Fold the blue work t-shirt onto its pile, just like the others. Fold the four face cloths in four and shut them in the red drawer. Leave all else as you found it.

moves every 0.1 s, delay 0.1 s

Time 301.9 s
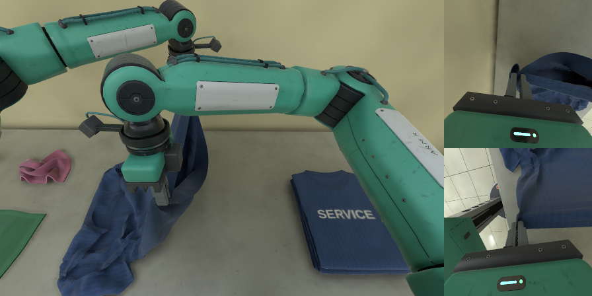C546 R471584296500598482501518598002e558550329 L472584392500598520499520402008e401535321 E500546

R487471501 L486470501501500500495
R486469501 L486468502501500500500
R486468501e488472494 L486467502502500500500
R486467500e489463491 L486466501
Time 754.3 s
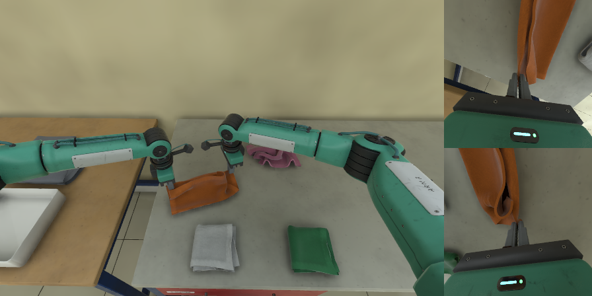C546 R510656367501600497470503595003e589589322 L453656349501600497529497404004e374579307 E500546

R504466494501504500500e508484502 L502467503501504500500
R504465494501504501500e508483502 L502465504501504500500
R504465495501504501500 L502464504501505500500
R504464496501505500500 L502465505501505501500
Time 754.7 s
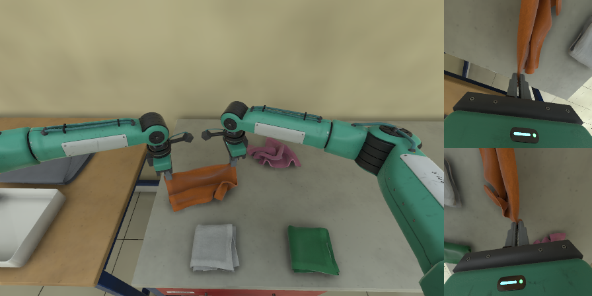C546 R511641365500600499476500597003e595580322 L454641351500600499523499403004e373570308 E500546

R504465497501505500500 L502466505501505501500
R504467498500505500500 L503467506501504500500
R505467499500505500500 L503467507500505500500
R505468500500505500500 L502467508500506500500
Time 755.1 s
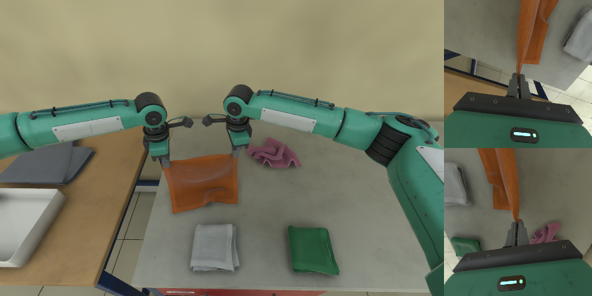C546 R512628364500600500482500598003e596576323 L454628353500600500517500402004e374566309 E500546

R504468500500505500500 L502468509500506500500e506483506
R504468500500506500500e500484502 L503468511500505500500
R504468500500506500500e499483502 L503468512500505500500
R504468501500505500500e498483502 L503468513500506500500
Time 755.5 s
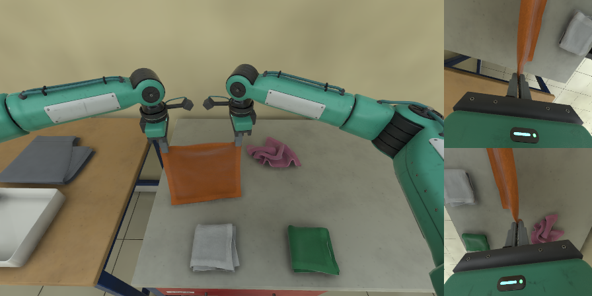C546 R514615364500600500490500599003e598569323 L455615357500600500510500400004e376559310 E500546

R504469501500505500500 L503469514501506500500
R504469502500506500500 L504470514501506501500
R503471503500506500500 L504471514500505500500
R502481502 L502481509500503500500
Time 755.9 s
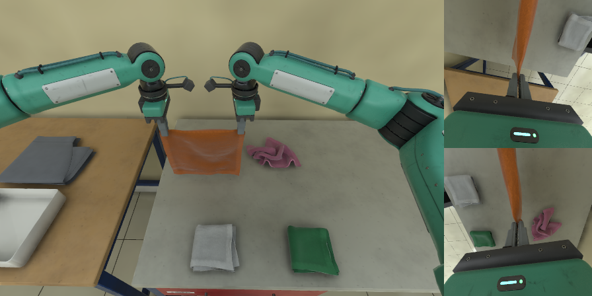C546 R516603365500600500497500600003e598563323 L456603364500600500502500400004e379553313 E500546

hold
hold
hold
hold
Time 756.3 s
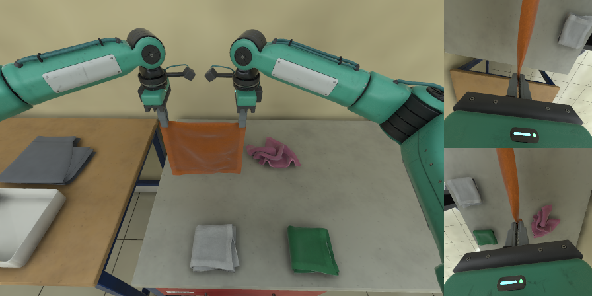C546 R516598366500600500500500600003e597561323 L457598366500600500499500400004e381552314 E500546

hold
R501500498
hold
hold
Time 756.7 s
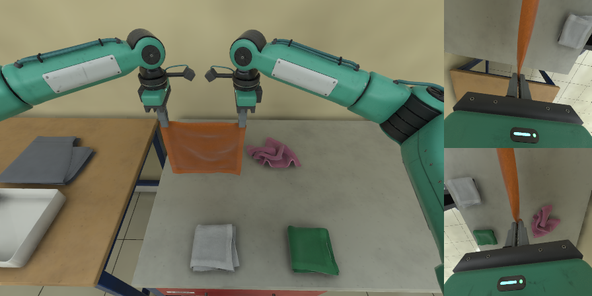C546 R516598365500600500500500600003e598561323 L457598366500600500499500400004e381552314 E500546

hold
hold
hold
hold
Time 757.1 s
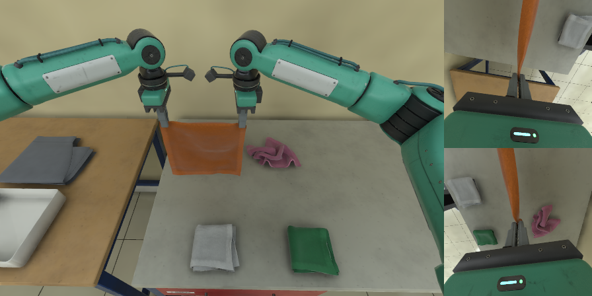C546 R516598365500600500500500600003e598561323 L457598366500600500499500400004e381552314 E500546

hold
hold
hold
hold
